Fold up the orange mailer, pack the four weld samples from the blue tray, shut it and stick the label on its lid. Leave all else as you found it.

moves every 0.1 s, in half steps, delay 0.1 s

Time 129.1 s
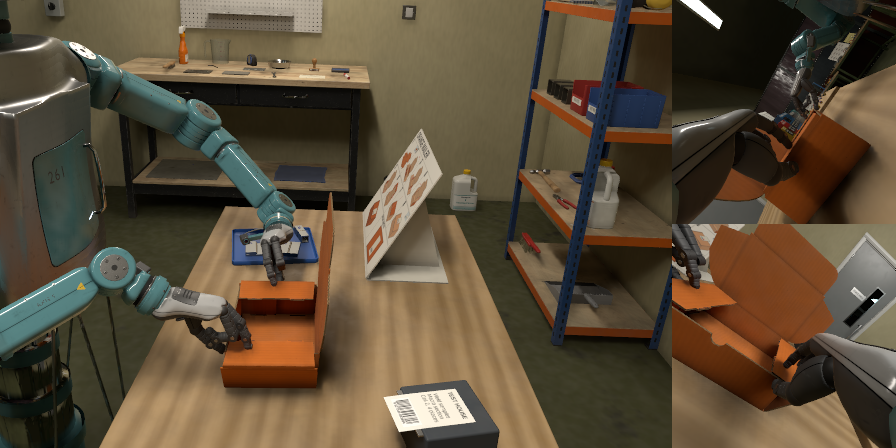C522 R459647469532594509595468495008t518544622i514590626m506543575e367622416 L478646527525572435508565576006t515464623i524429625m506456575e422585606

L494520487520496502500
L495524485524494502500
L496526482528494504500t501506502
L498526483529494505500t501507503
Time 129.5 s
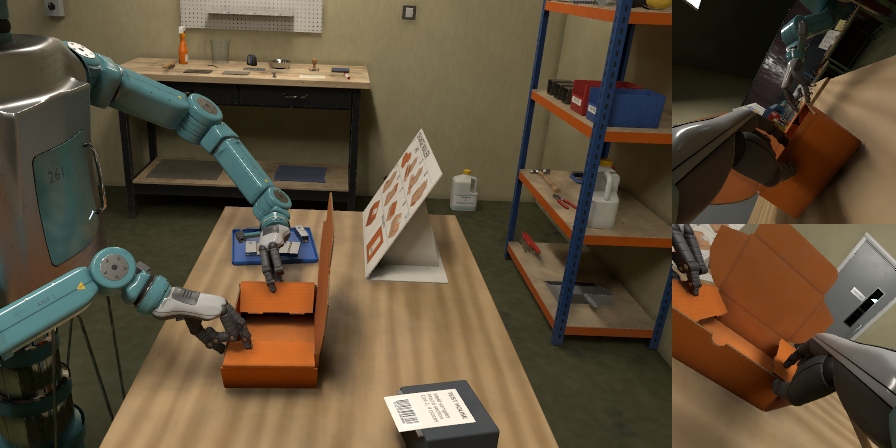C522 R459647469532594509595468495008t517544621i514590626m506543575e367621416 L477649525526582449504552585007t513466623i524431624m506456575e424581607

L499522486528494504500t502505503
L500516491524494502500t503499501
L500514496518496501500t504492500i500503500
Lt504486497i500502500
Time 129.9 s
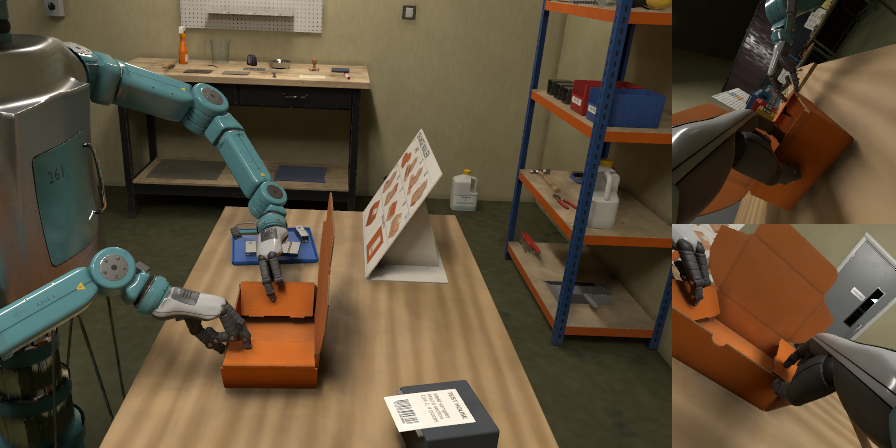C522 R459647469532594509595468495007t517544621i514590626m506543575e367621416 L477651524527589464499538593011t514471626i524433624m506457572e428575606

hold
Lt502496498
Lt501499498
L499512495t501489497i496501500m500500502
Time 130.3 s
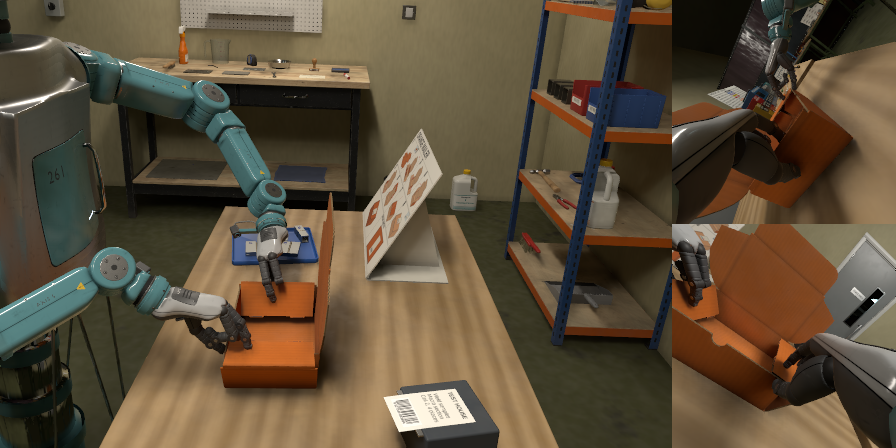C522 R459647469532594509595468495007t517544621i514590626m506543575e367621416 L477651524527590465499537593011t515470625i524433625m506456571e428575606

L499512493499502502500t502477493i493507498m500500501
L499510493497502501500t503467488i495518494m500500498
Lt504465486i499523492m500500497
L499508497t504470487i502522492m500500497
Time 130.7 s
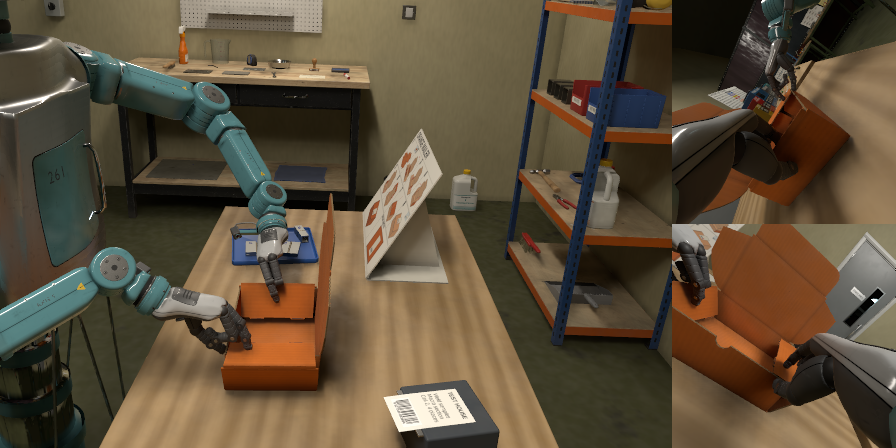C522 R459647469532594509595468495006t517545621i514590626m506543575e367622416 L477652524527589464500538593003t514463624i517435624m506456569e428576605

L498506499m500500497
L498504499t503472488i501523491m500500497
L498504499t503473488m500500497
hold
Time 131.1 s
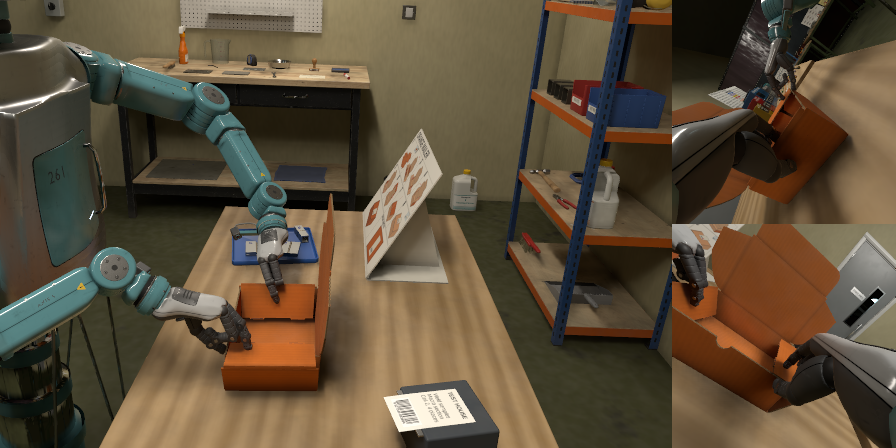C522 R459647469532594509595468495006t517545621i514589626m506543575e367622416 L477652524527589464500538593001t513461624i516434624m506455566e428576605

L500502500m500500497
L501502503t504474489i504524491
hold
Lt502482493i503519494m500499499
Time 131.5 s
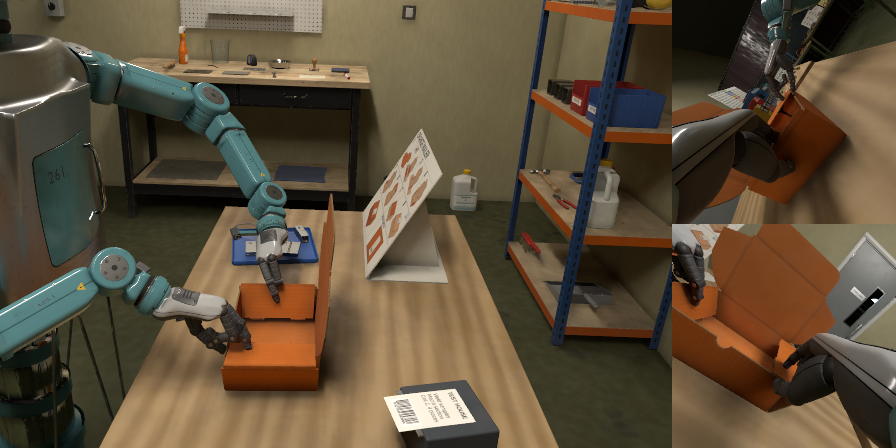C522 R459647469532594509595468495006t517545621i514589626m506543575e367621416 L477652524527589464500538593001t513460624i517433624m506455563e427576606

Lt501481492i502520493
Lt501479491i502523492
Lt502476489i503526489
L502508497t502476489
L501516489
L499522486502500501500t500477489i500524490
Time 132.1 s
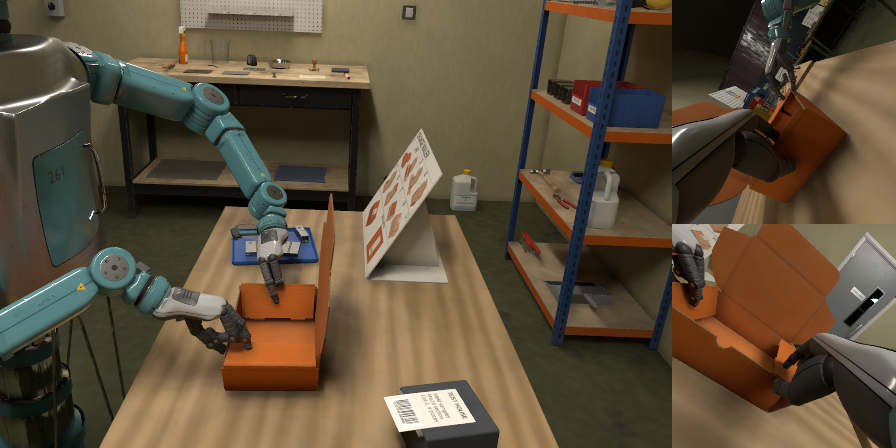C522 R459647469532594509595468495006t517545621i514589626m506543575e367621416 L477652524527589464499538592000t514460624i520434624m506454562e427576605

L498528487505500503500t505473487i499521492
L497530489510500503500
L498532487517498503500
L498532487521498503500
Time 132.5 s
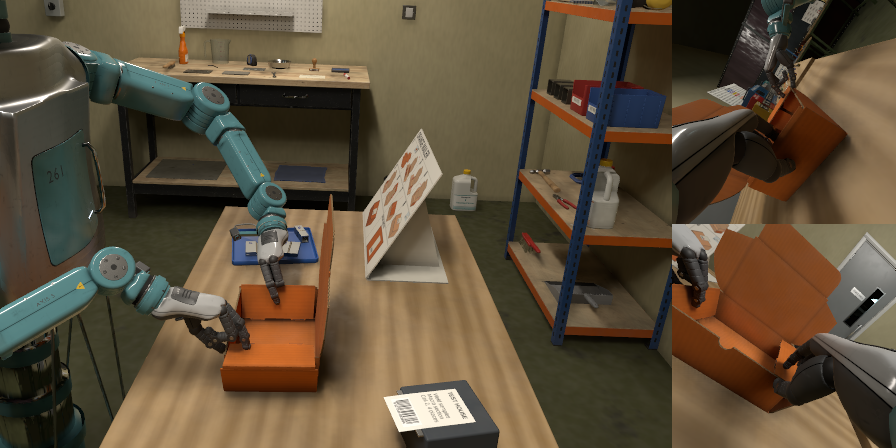C522 R459647469532594509595468495005t517546621i514588626m506543575e367621416 L478653524527591468497534594000t513459623i518436624m507453561e430573604

L498530487523496504500
L499530486522496506500
L498528487522496506500t505475488
L497522494518498505500
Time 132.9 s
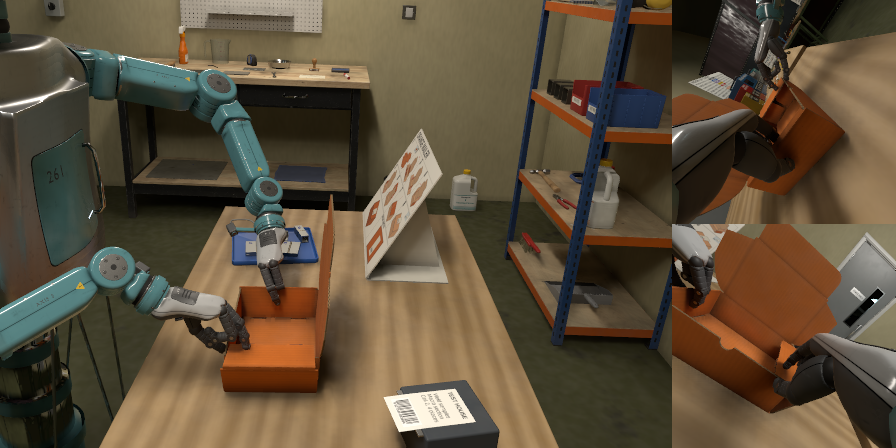C522 R459647469532594509595468495004t517546621i514588626m506543575e367621416 L478653523527595482493520598000t513458623i518440623m507454560e436564598

L498512496510500503500
L497506498496504502500
L497504498481506501500
L497502501479506500500
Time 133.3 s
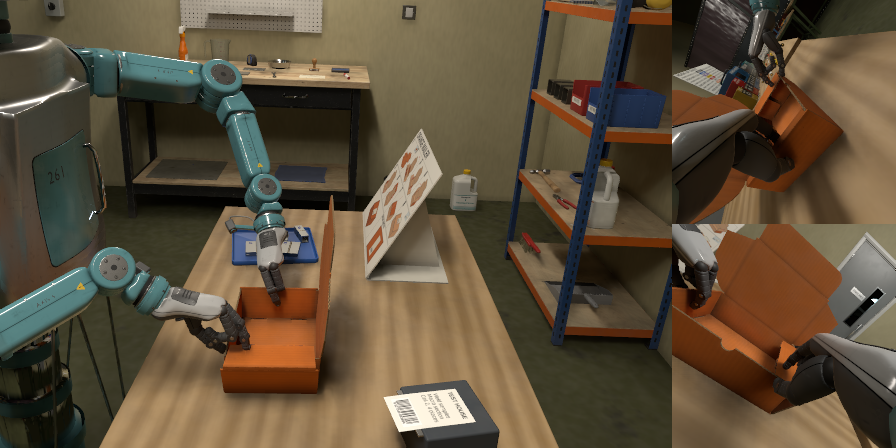C522 R459647469532594509595468495004t517546621i514588626m506543575e367622416 L478653523526595484494518598000t513457623i518439623m507454561e435565600

L497502501489504499500
hold
hold
L498510499t505479490i500514495m500501500
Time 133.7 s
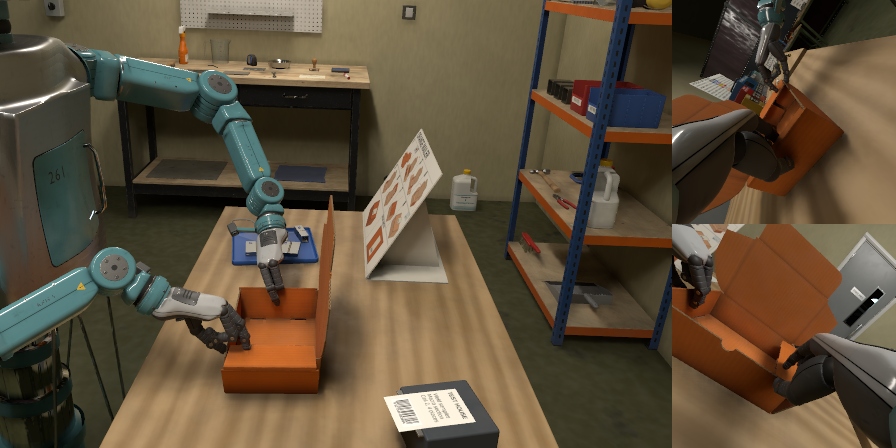C522 R459647469532594509595468495004t517546621i514588626m506543575e367622416 L477653523526594477495525597000t513457623i518439623m506454562e433568602

L498520499t504483493i499509497
R502504501 L498526499502500501500t504486495i500506498
L499532497508498502500t504488496i500504499
L499534497512498502500t503489496i500503499
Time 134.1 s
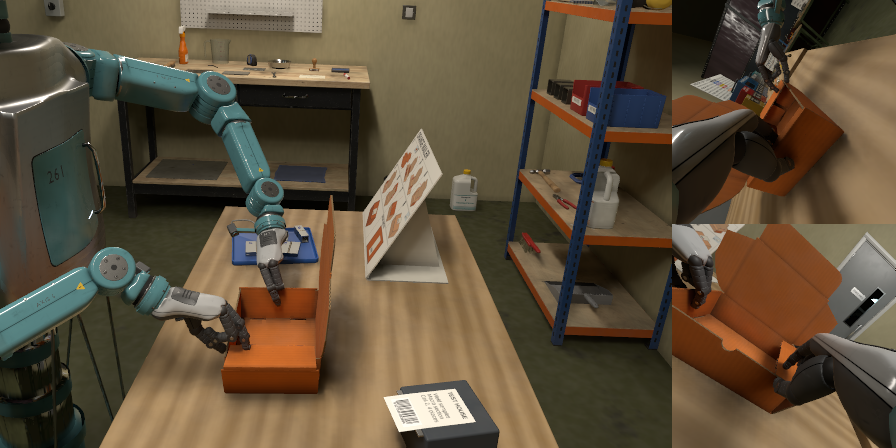C522 R459647469532594509595468495004t517547621i514588626m506543575e367621416 L477653523527594478495525597000t513457623i517438623m507453562e434568601

L499536497514498503500t504490496i500502499
L499538495518496505500t503491497i500501499
L498538496519496506500t503492498
L499538497518496505500i499500500
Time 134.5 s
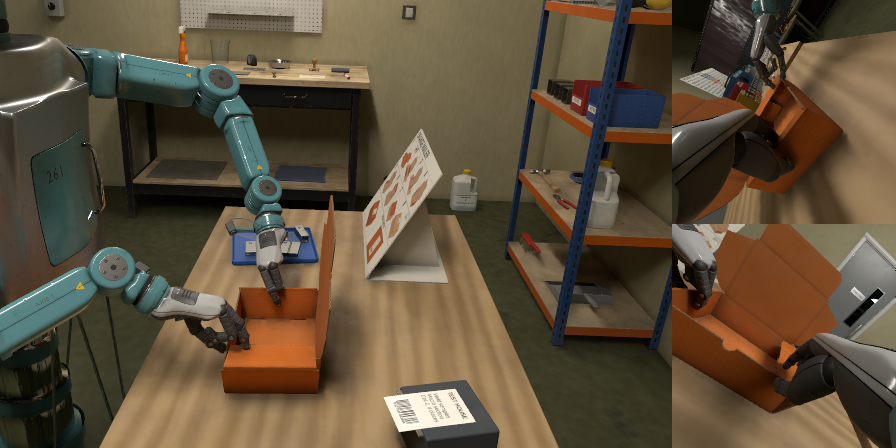C522 R459647469532594509595468495004t517547620i514588626m506543575e367621416 L478653523527595487493515599000t513458623i517438623m507454560e438561596

L498536499513498505500t503492497
L498536499510498503500
L497536501
L497536501504500505500t502492497i501500500
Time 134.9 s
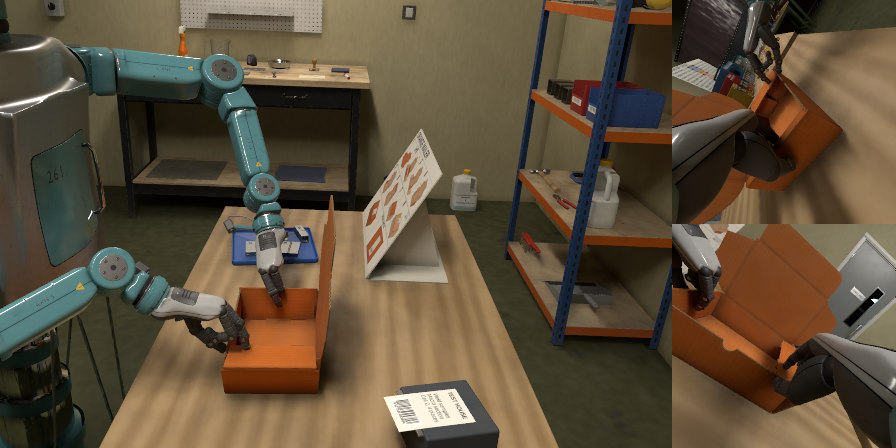C522 R459647469532594509595468495004t517547620i514588626m506543575e367622416 L478653522527596494491509599000t514459623i516437623m507455558e440558593

hold
hold
L497526505500500504500t502494498i500499500
L497518505498502503500t502503500i499497501m500501509
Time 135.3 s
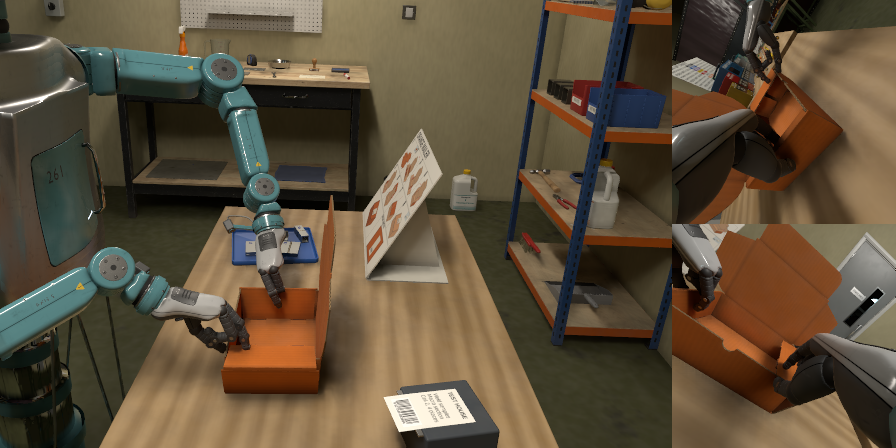C522 R459647469532594509595468495004t517547620i514588626m506543575e367622416 L478653522527596494491509599000t514460623i517437623m507455558e440558593

L497510505494502503500t501513501i498495502m500502514
L497504505490504501500t501516501i499495502
L498500503487504499500t500513501m499500510
L501498503485504498500i500499500m499499507
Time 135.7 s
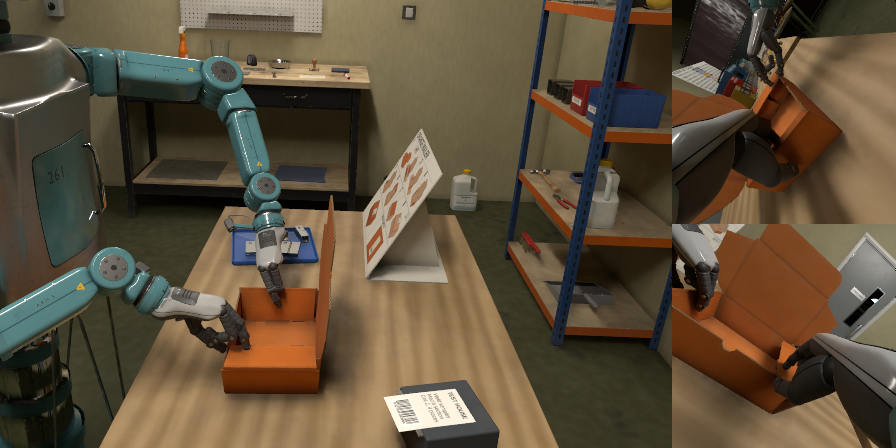C522 R459647469532594509595468495003t517547620i514587626m506543575e367622416 L477652523526596487493515599013t515472624i515430626m507458569e437562598

L502498504485504498500m499498507
L502498504487504499500i500502499
L502500504i500503499m500498504
Li500504499
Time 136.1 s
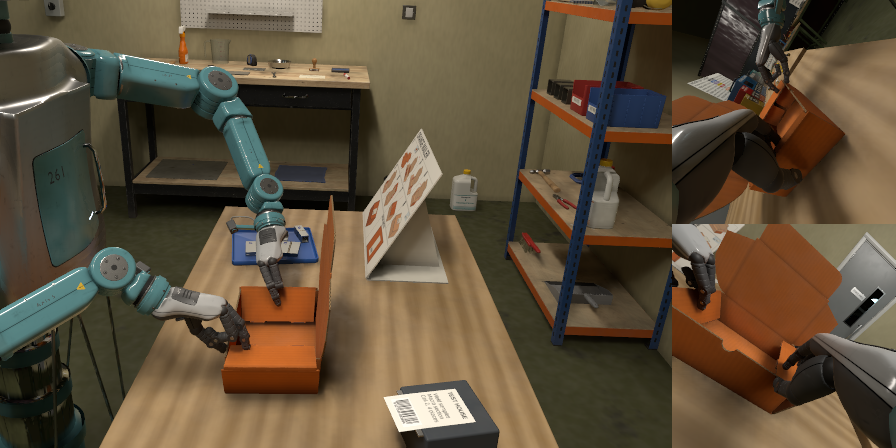C522 R459647469532594509595468495004t517547620i515587626m506543575e367622416 L477651523526594477496525597019t515476624i515428626m506456576e433567602

hold
Li500505500
Li500506500
Lm501500500
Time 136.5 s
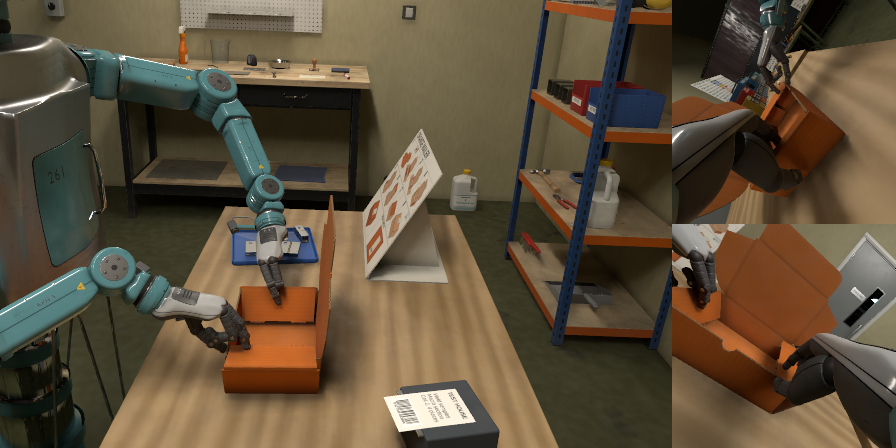C522 R459647469532594509595468495004t518547620i515587626m506543575e367621416 L477651523526594477496525597019t515476624i515429626m506455577e433567602

Lm500500499
Li501505499
Lt500498500i501506499m500501498
L501502498496500500500t500495500i500503499
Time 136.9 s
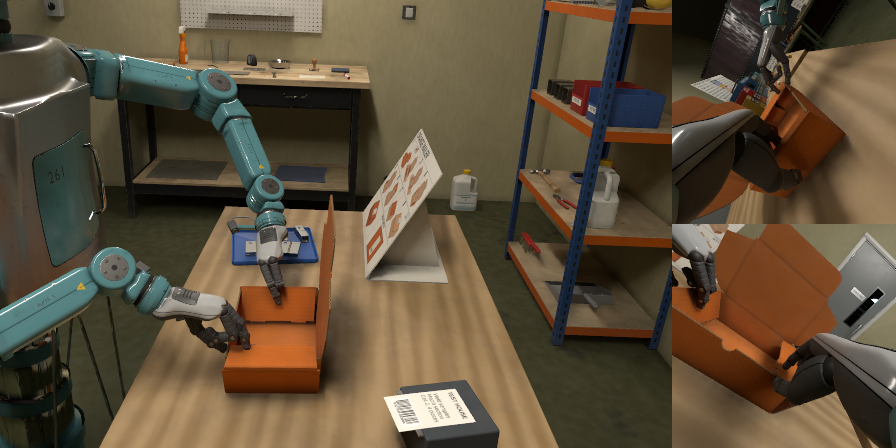C522 R459647469532594509595468495004t518547620i515587626m506543575e367622416 L477651523526594477496525597017t515476624i515431626m506456576e433567602

L503504499491502500500
L503504499489502499500t500495500i500501500
L503506499489502499500t500496500i500501500
L500506500489502499500t500496500i501500500
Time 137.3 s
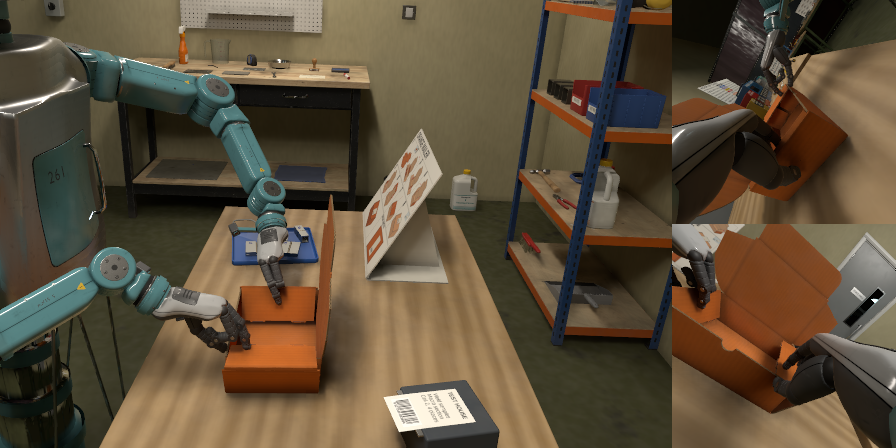C522 R459647469532594509595468495004t518547620i515587626m506543575e367621416 L478652523526592470497532595011t515470624i515432626m507457574e431572603

L500506500489502499500t500496500i500501500
L500506500491502500500t500496500i500501500
L500508500494502499500t500496500i500501500
Lt500497499i500505499
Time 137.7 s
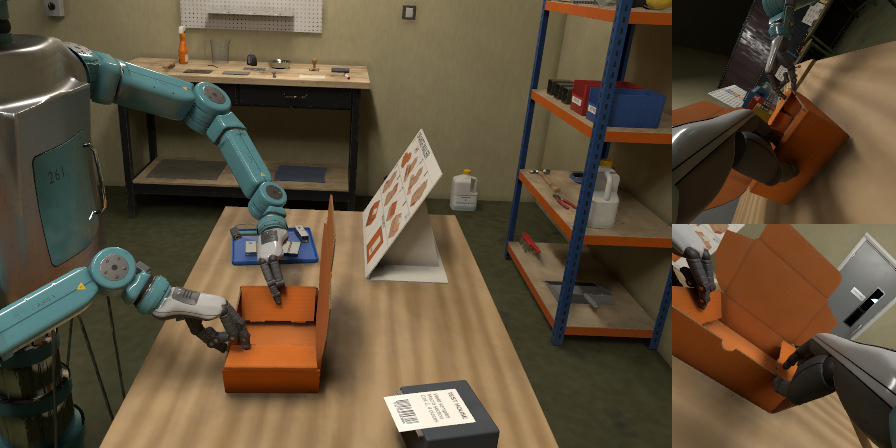C522 R459647469532594509595468495004t518547620i515587626m506543575e367621416 L478652522527589463499538592008t515466625i515431626m507456574e428576605

L500508500t501487495i502516496m500500498
L501514498t503477490i504526491m500500497
L501522498t503473488i504528489m500500497
L499522497503500502500t503475489i503519492m500500497
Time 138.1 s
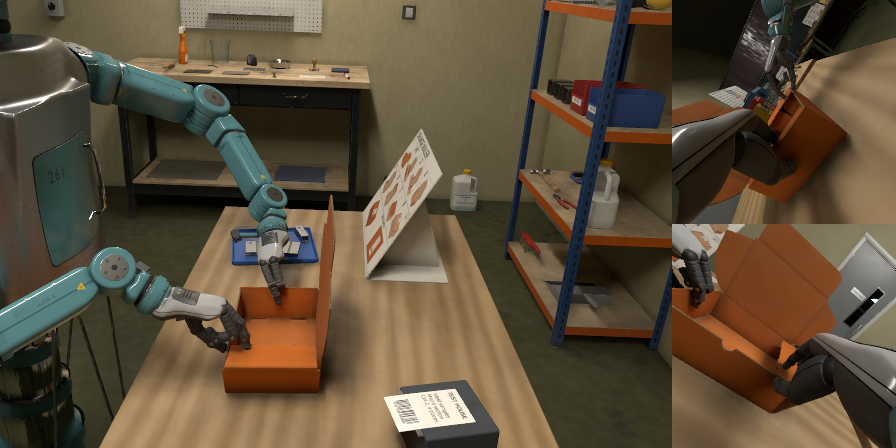C522 R459647469532594509595468495004t518547620i515587626m506543575e367621416 L478653523527589463499539592000t516461622i516442623m507455571e428577604

L498526496508500502500t503476489m500500497
L499528495512498502500t503477490i504520491m500500497
L498528492516496504500m500500497
L498528492520496505500m500500497
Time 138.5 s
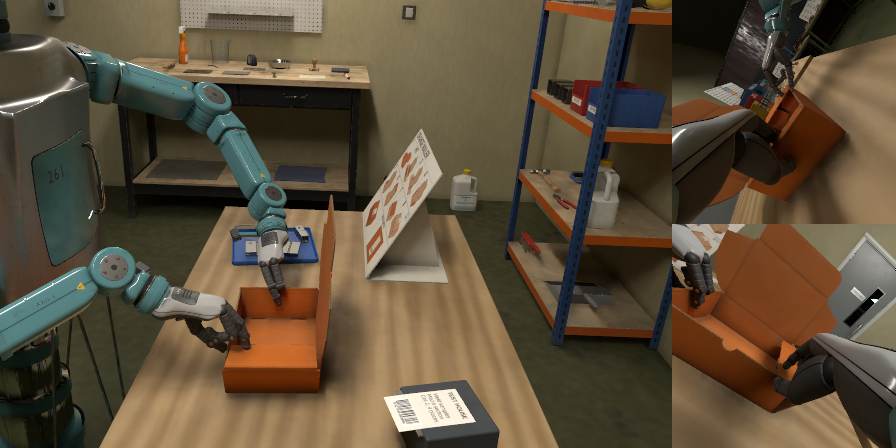C522 R459647469532594509595468495003t518547620i515588626m506543575e367621416 L478653523528591470497532595000t515460622i521442624m507453567e430573603

L498528492525496505500
L496528491524496507500
L497528494522496506500m500502499
hold
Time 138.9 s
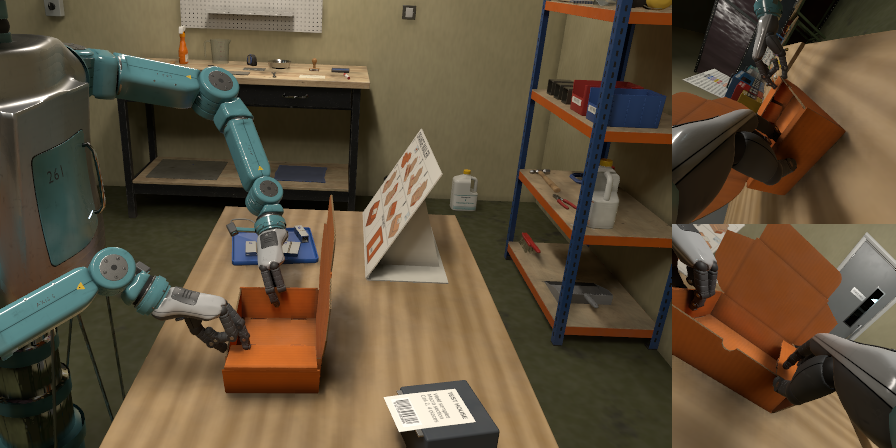C522 R459647469532594509595468495003t518547620i515588626m506543575e367621416 L478653523527595486493517598000t516460622i522442623m507453563e437563597

L498528496507500504500
hold
hold
L496518500
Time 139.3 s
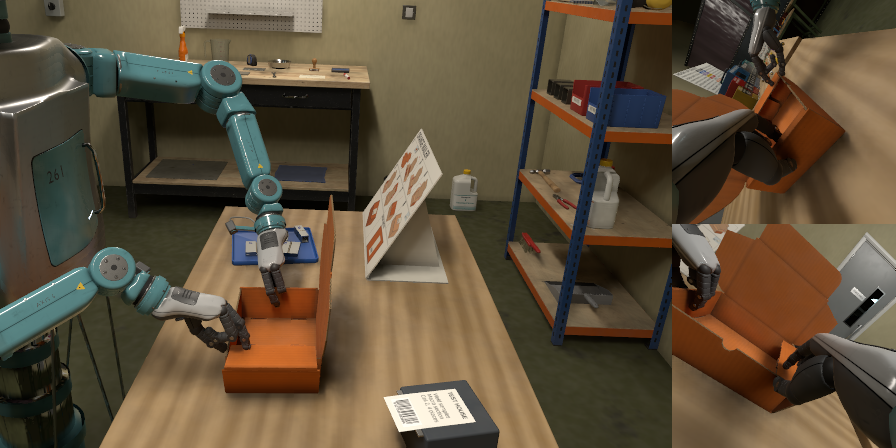C522 R459647469532594509595468495003t518547620i515588626m506543575e367622416 L478653522526596488492515599000t516460622i522443623m507453562e438562596

L496508500t502482492i497513494m500502500
L496502500497502501500t501486495i496510496
L496498500493502501500t501489496i497508497
L497496501489504499500t502491497i499506498
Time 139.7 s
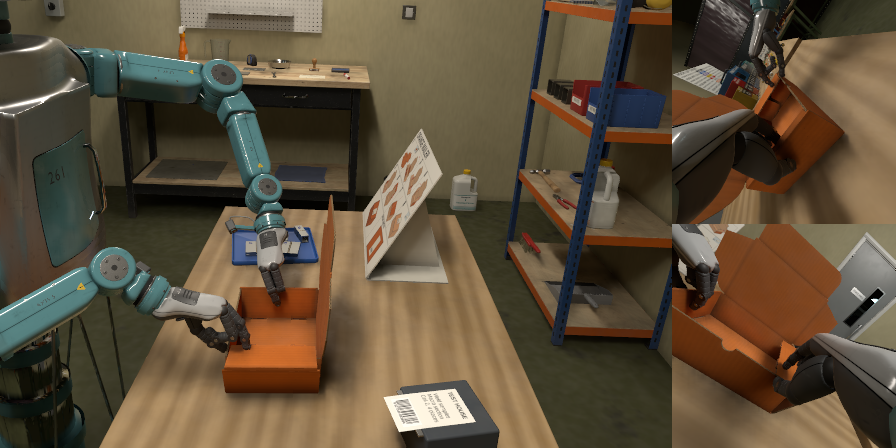C522 R459647469532594509595468495003t518547620i515587626m506543575e367622416 L477653523526596486492516598000t514460623i517441623m507455563e437562597

L502496501488504498500t502495498i499503499
Ri500498500 L502498501t502497499i500501500
Lt501498500
L500500500t501497500
